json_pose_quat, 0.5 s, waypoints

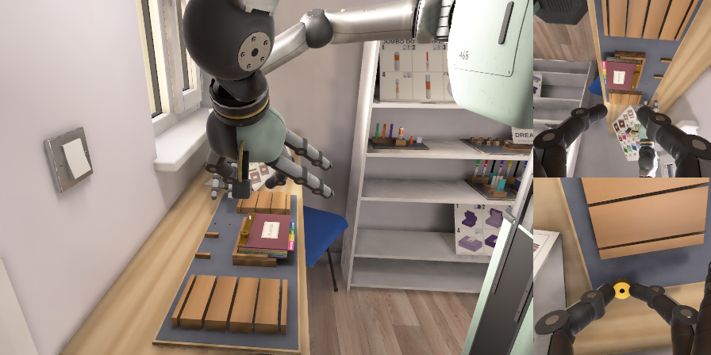R 646 -245 57, 1 1 -100, 9 100 1, 13, tips 0 -16 144, 23 90 139, 0 14 146, -23 93 138. L 522 214 272, -1 -57 -82, 100 -2 0, 30, tips 0 25 145, 23 -103 129, 0 -23 146, -23 -102 129. Base. Camera 473 642 455, 7 -92 -38, -100 -7 0
{"right": {"position": [0.646, -0.245, 0.057], "rotation": [0.002, 0.047, 0.999, 0.005], "gripper": 0.013, "thumb": [0.000, -0.016, 0.144], "index": [0.023, 0.090, 0.139], "middle": [0.000, 0.014, 0.146], "ring": [-0.023, 0.093, 0.138]}, "left": {"position": [0.522, 0.214, 0.272], "rotation": [0.209, 0.683, 0.666, -0.214], "gripper": 0.030, "thumb": [0.000, 0.025, 0.145], "index": [0.023, -0.103, 0.129], "middle": [0.000, -0.023, 0.146], "ring": [-0.023, -0.102, 0.129]}, "base": [0.000, 0.000, 0.000]}

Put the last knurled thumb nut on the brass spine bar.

{"right": {"position": [0.630, -0.193, 0.094], "rotation": [0.003, -0.063, 0.998, 0.005], "gripper": 0.000, "thumb": [0.000, 0.002, 0.135], "index": [0.023, 0.083, 0.143], "middle": [0.000, -0.012, 0.133], "ring": [-0.023, 0.086, 0.141]}}
